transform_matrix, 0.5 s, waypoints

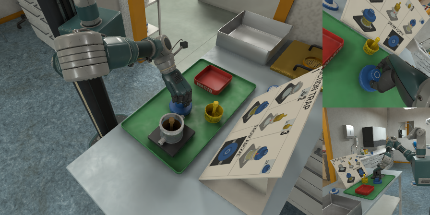R 443 -46 44, 1 0 -100, 91 -42 0, 21, tips 15 22 124, 15 71 125, 7 45 63, -10 42 56, -22 42 51. Camera 630 -552 662, -30 56 -77, 90 44 -4
matrix: 0.423 0.906 0.007 0.443 0.906 -0.423 0.005 -0.046 0.007 0.005 -1.000 0.044; gripper: 0.021; thumb: 0.015 0.022 0.124; index: 0.015 0.071 0.125; middle: 0.007 0.045 0.063; ring: -0.010 0.042 0.056; little: -0.022 0.042 0.051

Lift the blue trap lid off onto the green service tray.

matrix: 0.422 0.907 0.007 0.443 0.907 -0.422 0.004 -0.046 0.007 0.004 -1.000 0.043; gripper: 0.028; thumb: 0.015 0.016 0.124; index: 0.015 0.078 0.125; middle: 0.007 0.044 0.065; ring: -0.010 0.041 0.057; little: -0.021 0.041 0.052
